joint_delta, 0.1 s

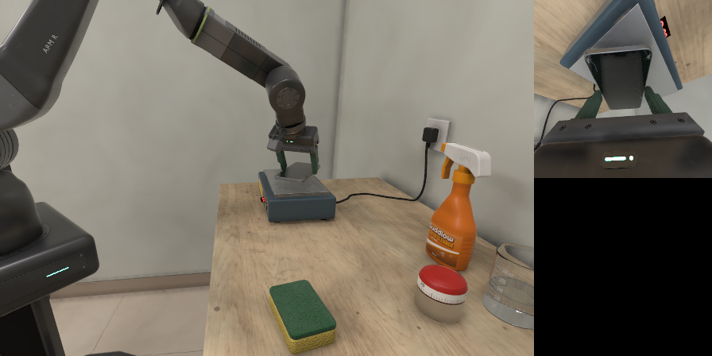R joints -60 47 71 29 42 -60, 363 569 123, -10 49 -87, -98 -21 0, 77. Torso joints 471. Camera 727 -45 318, -58 76 -30, 79 61 0

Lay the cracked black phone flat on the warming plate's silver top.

R491524469527554392484
